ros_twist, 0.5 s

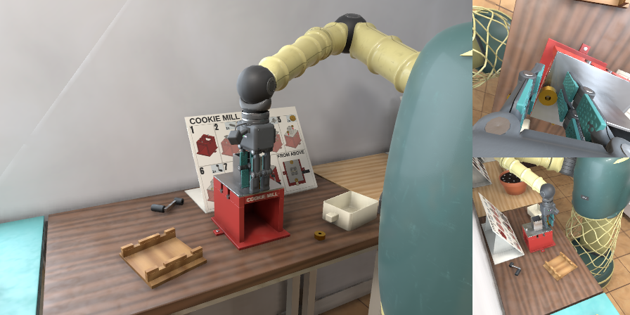R 504 -85 159, 1 0 -100, 90 -43 0, 32. Base. Camera 116 598 469, 52 -80 -30, -84 -54 -1

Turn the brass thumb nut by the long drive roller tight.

twist: {linear: {x: -0.025, y: -0.003, z: 0.003}, angular: {x: -0.01, y: 0.00, z: 1.65}}
gripper: {position: 0.032}
cmd_vel: {linear: {x: 0.000, y: 0.000}, angular: {z: 0.000}}
